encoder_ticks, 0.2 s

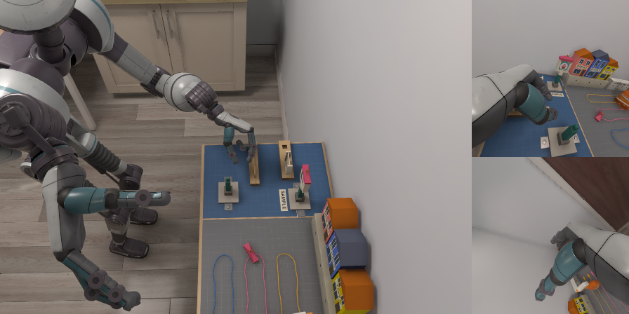R joints 50 122 -2 123 -115 75 -1, 553 -585 715, 98 -13 -14, -18 -90 -41, 119, tips 21 -14 152, 30 130 154, 6 130 155. L joints 36 22 -31 127 16 -70 78, 630 -42 128, 20 -72 -67, -97 -26 -2, 12, tips 22 -35 153, 23 -81 155, 9 -54 93. Torso joints 499. Base. Camera 708 -747 1220, -8 54 -84, 99 14 0
2619,3437,2030,3450,743,2905,2042,119,21,-14,152,30,130,154,6,130,155,2462,2293,1691,3498,2228,1256,2932,12,22,-35,153,23,-81,155,9,-54,93,499,0,0,2048

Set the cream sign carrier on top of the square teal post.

2620,3437,2029,3450,743,2905,2042,119,21,-14,152,30,130,154,6,130,155,2496,2315,1721,3451,2280,1264,2920,12,21,-36,153,23,-81,155,9,-54,93,499,0,0,2048
